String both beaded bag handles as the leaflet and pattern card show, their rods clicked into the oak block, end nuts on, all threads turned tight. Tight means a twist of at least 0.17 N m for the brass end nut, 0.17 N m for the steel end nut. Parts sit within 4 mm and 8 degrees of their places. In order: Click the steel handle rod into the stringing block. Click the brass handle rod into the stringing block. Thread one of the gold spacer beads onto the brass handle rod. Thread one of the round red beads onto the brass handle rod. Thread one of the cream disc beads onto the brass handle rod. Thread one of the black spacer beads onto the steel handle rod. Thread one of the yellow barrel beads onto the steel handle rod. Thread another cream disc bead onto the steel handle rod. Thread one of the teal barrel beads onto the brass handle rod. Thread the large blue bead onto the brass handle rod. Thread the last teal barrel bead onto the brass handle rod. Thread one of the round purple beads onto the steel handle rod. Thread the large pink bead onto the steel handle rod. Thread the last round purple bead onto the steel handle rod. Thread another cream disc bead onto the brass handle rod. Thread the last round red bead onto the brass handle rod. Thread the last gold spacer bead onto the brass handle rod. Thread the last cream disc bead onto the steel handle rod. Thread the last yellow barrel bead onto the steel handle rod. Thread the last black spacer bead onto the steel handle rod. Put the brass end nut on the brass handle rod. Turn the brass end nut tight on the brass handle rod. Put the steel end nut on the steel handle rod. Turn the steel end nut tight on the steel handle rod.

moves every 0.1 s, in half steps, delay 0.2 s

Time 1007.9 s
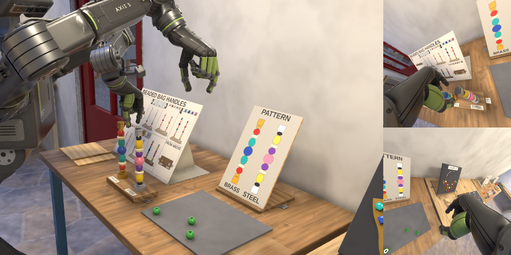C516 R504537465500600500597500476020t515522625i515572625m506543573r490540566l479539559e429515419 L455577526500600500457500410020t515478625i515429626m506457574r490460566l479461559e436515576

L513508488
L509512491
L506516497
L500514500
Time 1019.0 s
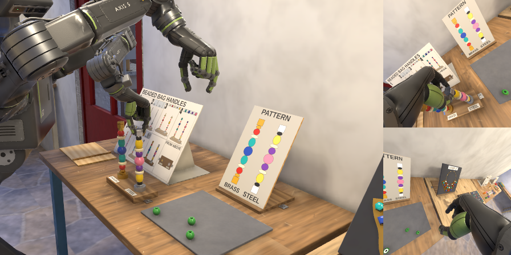C516 R504537465500600500597500476020t515522625i515572625m506543573r490540566l479539559e429515420 L459583523500600500418500443007t515468624i515436625m506456567r491459559l479460554e437517584

L502498500500602498500
L500498500500600500500i502511496m500499498r500499499l500499499
L500498500500598500500
L500498498500592500500e484534561
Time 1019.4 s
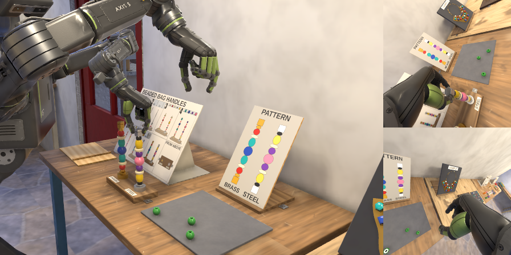C516 R504537465500600500597500476020t515522625i515572625m506543573r490540566l479539559e429515419 L459583523500600501404500526008t515469624i515437625m506456564r490459557l479459552e435525609

L500498498498588500500
L500498498498584500500
L500498498498582500500
L500498498498580502500e508536499
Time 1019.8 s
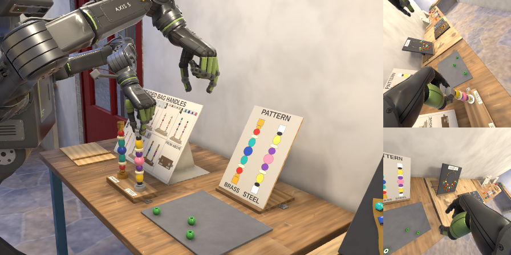C516 R504537465500600500597500476020t515522625i515572625m506543573r490540566l479539559e429515419 L459583523500600501436499577008t515470625i515438625m506455562r490458556l478459551e433530618

L500498498500580502500
L498498498500588502500
L498498498500596502500
L498498498500600502500e529530430
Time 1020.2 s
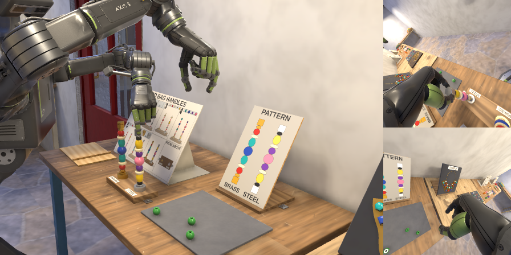C516 R504537465500600500597500476020t515522625i515572625m506543573r490540566l479539559e429515419 L459583523501600501493499600008t517470625i516438625m506455562r490458556l478459551e435539618

L496498499500602502500t498485495r500499499
L496498499502602502500
L494498499502602502500e521498398
L494498499503590504500e511480412
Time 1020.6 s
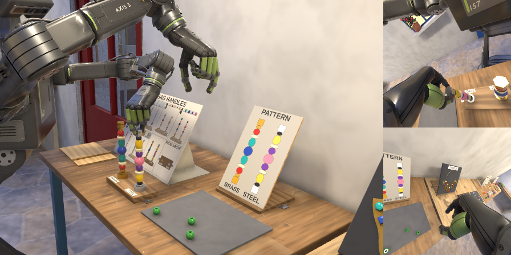C516 R504537465500600500597500476020t515522625i515572625m506543573r490540566l479539559e429516419 L459583523502600500563499578008t517469624i516437625m506455562r490458556l478459551e441546604

L494496501503572504500e505464429
L494496501502542502500
L494498501500516500500
hold
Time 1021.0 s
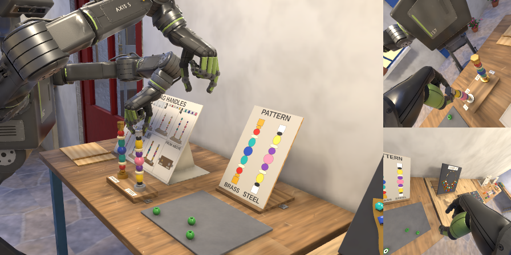C516 R504537465500600500597500476020t515522625i515572625m506543573r490540566l479539559e429515419 L459583523500600499597500522007t517468624i515437625m506455562r490457556l478459551e444542586

Le501492492
L496496499502500502500
hold
hold
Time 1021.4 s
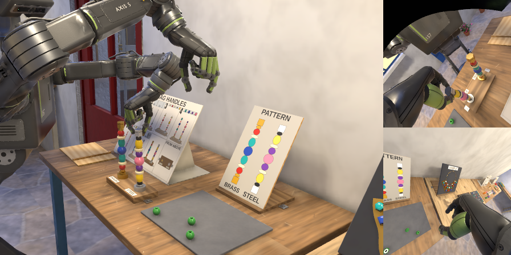C516 R504537465500600500597500476020t515522625i515572625m506543573r490540566l479539559e429515419 L459583523501600499599499515008t516468624i515437625m506455562r490457556l478459551e443541585

Lt499488496i502510497
L494494501500496500500t499495499i500504499e498492502
L496494501500474500500t500501500i500499500e497492523
L496496499498448500500t500502500i500497500
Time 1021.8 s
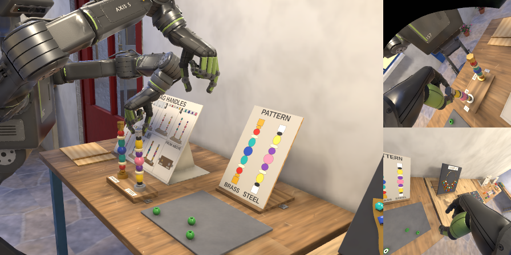C516 R504537465500600500597500476020t515522625i515572625m506543573r490540566l479539559e429515419 L459583523500600500599500516008t516469624i516437625m506455562r490457556l478459551e443540585

L498496500498422500500t500504500i500495500e491502572
L498498502498406500500t500507499i500493500m500501504r500500503l500500502e485490585
L498498502498400500500t500507499i500496500m500502507r500501504l500501503
L498498502498400500500t500504500m500501509r500502507l501502506
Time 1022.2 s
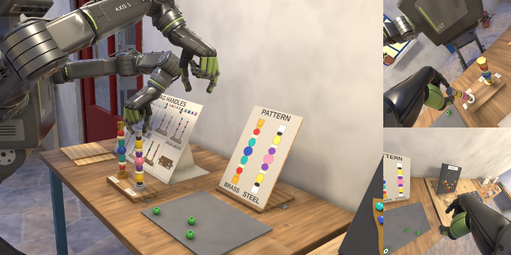C516 R504537465500600500597500475020t515522625i515572625m506543573r490540566l479539559e429515419 L459582523501600500587499550013t515473625i516434625m506455562r490457556l478459551e442539594

L500498502498398500500i500499500e467464573
L500496502498400500500t500499500m500500504r500499503l500500503
L498496502496410499500t500499500m500500503r500500502l500500502e463428537
L498498502496420499500r500500502l500500502
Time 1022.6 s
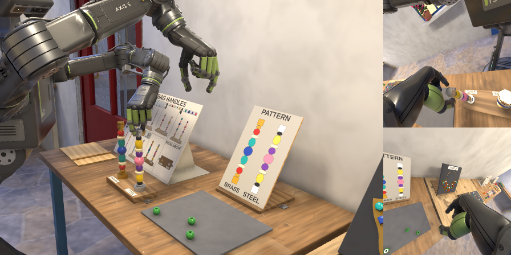C516 R504537465500600500597500476020t515522625i515572625m506543573r490540566l479539559e429515419 L459583523500600501528499596021t515479624i516429625m506457571r490459563l479461557e436534612

L498498502498426500500r500501502
L498498500498430500500
L498498500498432500500r500501501
L496498503500432500500
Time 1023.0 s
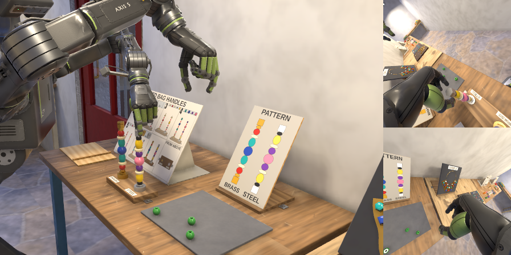C516 R504537465500600500597500475020t515522625i515572625m506543573r490540566l479539559e429515419 L459583523500600500465500594020t515478624i516428625m506457574r490459565l479460559e429517616

L496498503500430500500e499474464
L498498502500426500500e523516475
L500498502498418500500
L500498502498408500500
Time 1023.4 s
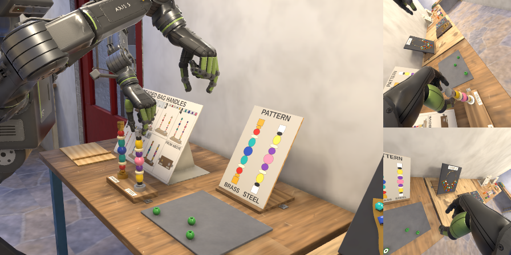C516 R504537465500600500597500476020t515522625i515572625m506543573r490540566l479539559e429515419 L459583523500600501423500564020t515478624i516428625m506457574r490460566l479460559e425503608

L498498500500400500500
L496498501500396500500
L496498501500398500500e521518415
L496498503500398500500e544564434
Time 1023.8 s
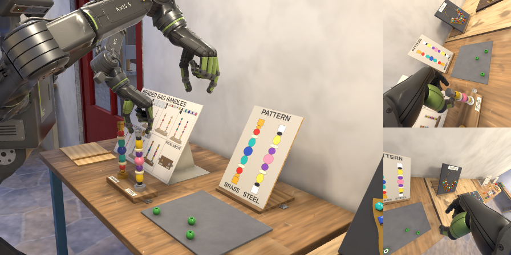C516 R504537465500600500597500476020t515522625i515572625m506543573r490540566l479539559e429515419 L460583523500600500400500501020t515478624i516428625m506457574r490460566l479460559e428502594

L494502503498398502500e555598446
L495502505498398502500e543592446
L494502503500406502500
L492500501500424502500
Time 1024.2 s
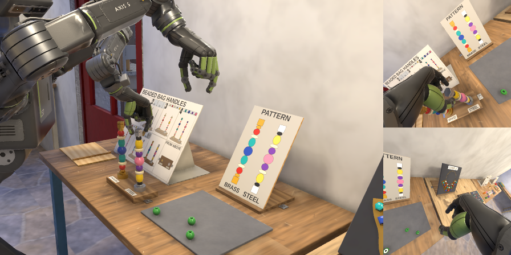C516 R504537465500600500597500475020t515522625i515572625m506543573r490540566l479539559e429515420 L460582523501600499428500431020t515478624i516428625m506457574r490460566l479460559e436513579

L494498501500450502500
L496498503500478502500
L496500503500494500500
hold
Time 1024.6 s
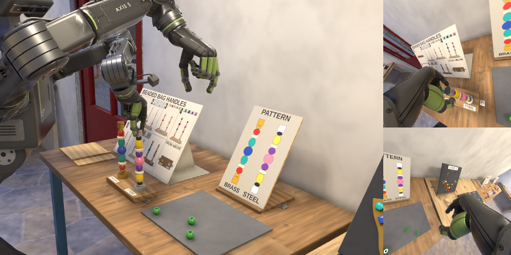C516 R504537465500600500597500475020t515522625i515572625m506543573r490540566l479539559e429515419 L459583523500600500478500402020t515478624i516428625m506457574r490460566l479460559e439522571

hold
Lt499496500i499503500
hold
Lt500496500i500503500
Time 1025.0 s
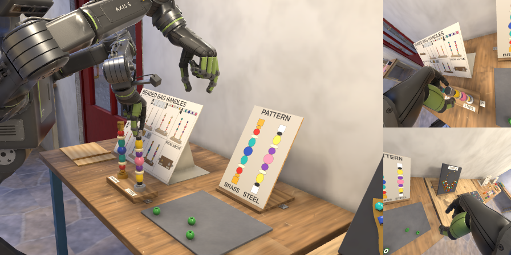C516 R504537465500600500597500476020t515522625i515572625m506543573r490540566l479539559e429515420 L459583523500600500479500402020t515478624i516428625m506457574r490460566l479460559e439522571

Lt500496500i500504500
hold
Lt500497500i500503500
Lt500497500i500504500
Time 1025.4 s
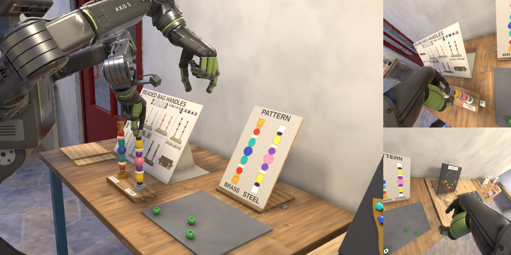C516 R504537465500600500597500476020t515522625i515572625m506543573r490540566l479539559e429515419 L459583523500600500479500402014t515473624i515432625m507457574r490460566l479460559e439522571

Lt500497500
Lt500497500i500499500
Lt500500499i500502500
Lt501495498i501507498m500500499r500500499l500500499
Lt501490497i502513496m500500497r500500497l500500497
Lt501487497i502515496
Lm500500497r500500497l501499498
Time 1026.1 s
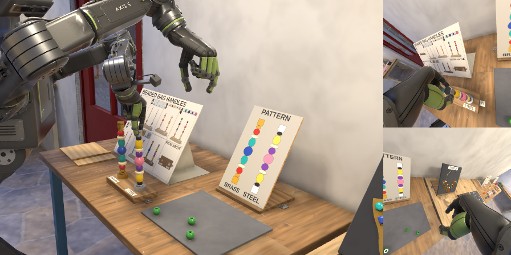C516 R504537465500600500597500476020t515522625i515572625m506543573r490540566l479539559e429515419 L459583523500600500479500402007t515468624i515436625m507457573r490460565l478460558e439522571

L498496500500514500500m500500497r500500497l501499498
L498496500500538500500m500500497l501499498
L498498502500564500500m500500497r500500497l500500498
L500498502500586500500
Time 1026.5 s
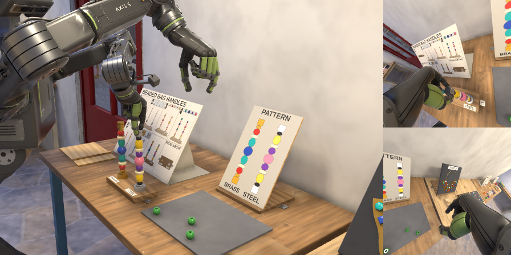C516 R504537465500600500597500476020t515522625i515572625m506543573r490540566l479539559e429515419 L459583523500600500466500406007t515468624i515436625m507457569r490460561l479459555e438521572

L500498502500598500500m500500497r500499497l500500498e496482561
L500498502500600500500
L500498502500602500500m500500497l500499498
L500498500500600500500t502487496m500499498r499499498e491506588
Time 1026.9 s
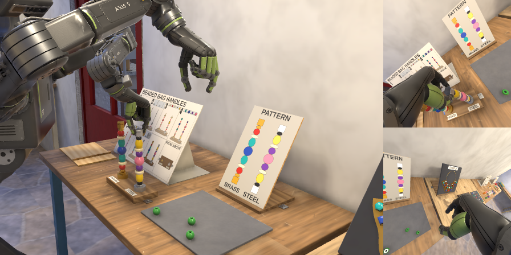C516 R504537465500600500597500476020t515522625i515572625m506543573r490540566l479539559e429515419 L459583523500600500418500443007t515468624i515436625m507456566r491460558l479459553e438518581

L500498500500600498500
L500498500500600498500
L500498500500596500500i502511496m500499499r500498499l500500499
L500498500500592500500e481528569
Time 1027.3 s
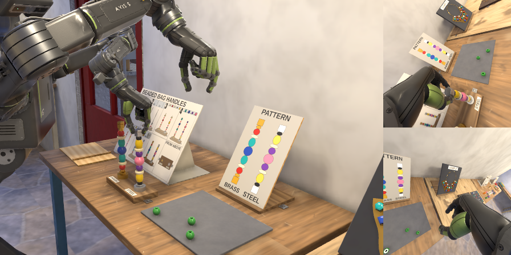C516 R504537465500600500597500476020t515522625i515572625m506543573r490540566l479539559e429515419 L459583523500600500401500517008t515469624i515438625m507456564r490459556l478458552e436520601

L500498500500588500500e481516553
L500496498498582500500
L500496498498578502500
L500498500498578502500e507542509
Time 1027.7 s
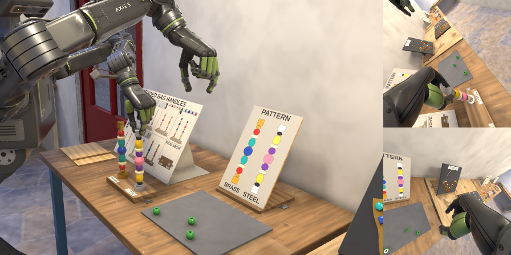C516 R504537465500600500597500476020t515522625i515572625m506543573r490540566l479539559e429515419 L459583523501600501436500576008t516470624i515438625m507455563r490457556l478458551e432525616

L500498498498578500500
L500498498500578500500
L498498498500586502500
L498498498501596504500t497486495i501510497e531542441
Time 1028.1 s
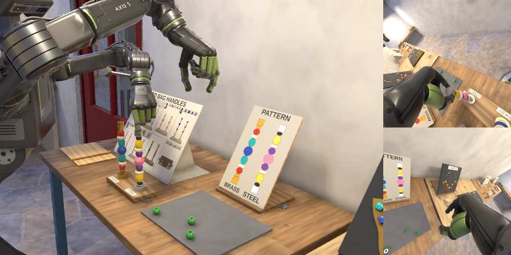C516 R504537465500600500597500476020t515522625i515572625m506543573r490540566l479539559e429515419 L459583523501600500490500599009t517470624i516438625m507455563r490457556l478458551e433534619

L498498498502602502500
L496498499502602502500
L496498499503604504500e525506400
L496496499502600502500
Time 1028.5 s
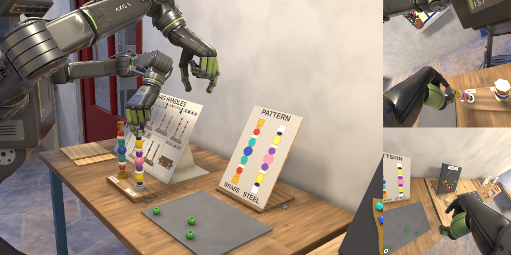C516 R504537465500600500597500475020t515522625i515572625m506543573r490540566l479539559e429515419 L459583523502600500559499581008t518469624i515437625m507455563r490457556l478458551e439543608

L494496501500586502500
L494496501500564502500e504476439
L496496501502536502500
hold
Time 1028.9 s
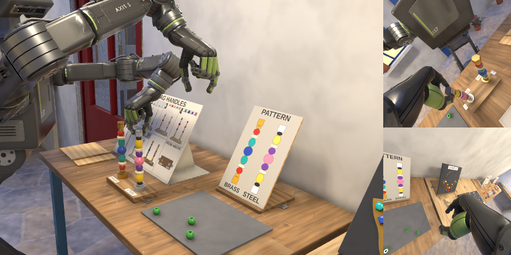C516 R504537465500600500597500476020t515522625i515572625m506543573r490540566l479539559e429515419 L459583523501600499597500526008t517469624i515437625m507455563r490457556l478458551e443544589

L494496499502502502500
hold
Lt498490497i502509497
Lt499497499i500503499e499490494
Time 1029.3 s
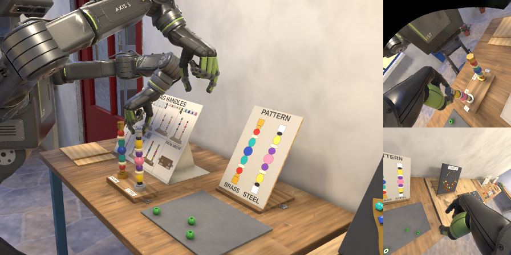C516 R504537465500600500597500476020t515522625i515572625m506543573r490540566l479539559e429515419 L459583523500600500599500516008t516469624i515437625m507455563r490457556l478458551e443541585

L496494501500496500500t500501500i500499500
L496494501500474500500t500503500i500497500
L496496501498450500500t500504500i500495500e499498540
L498498502498426500500t499506500i500494500m500501505r500502504l500501504
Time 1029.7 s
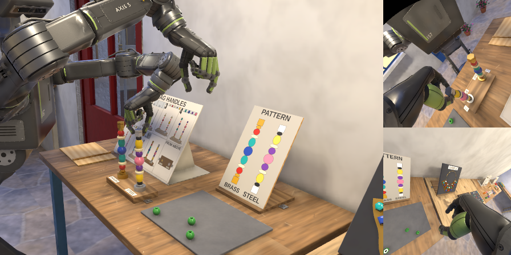C516 R504537465500600500597500475020t515522625i515572625m506543573r490540566l479539559e429515419 L459583523501600500598499520010t516471624i515436625m507455563r490457556l478458551e443540585

L498498502498408500500t499506500m500502507l500501503e487494582
L498498502498400500500t499504500m500502507r500502507l501502505
L498498502498398500500m499500506r500500504l500500503e471478587
L498498500496400501500m499500504r500500502l500500503
